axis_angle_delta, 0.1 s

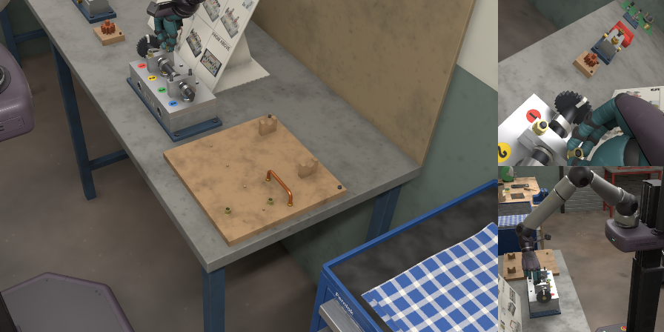R 555 177 120, 0 0 -100, -11 99 0, 4, tips 14 36 124, 24 55 125, 5 57 124, -11 43 56, -22 42 51. Base. Camera -12 -1066 971, 41 60 -69, 84 -53 3

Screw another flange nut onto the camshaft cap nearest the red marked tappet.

position: 0.1 0.0 0.0; rotation: 0.00 0.00 -1.00 39.0; gripper: 0.0; thumb: 0.2 1.7 -0.6; index: -0.2 -0.6 -0.3; middle: 0.0 -0.8 -0.4; ring: 0.0 0.0 0.0; little: 0.0 0.0 0.0
base: 0.0 0.0 0.0
